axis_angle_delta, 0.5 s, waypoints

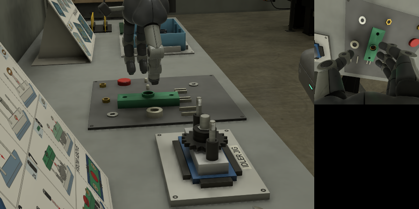R 513 50 961, 0 0 -100, 38 -93 0, 66, tips 0 -49 175, 30 41 178, 0 40 178, -30 40 178. Camera 372 994 1231, 12 -93 -35, -99 -12 -2

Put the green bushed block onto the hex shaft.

position: 1.1 -2.6 -3.0; rotation: -0.02 -0.03 -1.00 11.4; gripper: 6.1; thumb: 0.0 0.5 0.0; index: 0.0 0.1 0.0; middle: 0.0 0.1 0.0; ring: 0.0 0.1 0.0
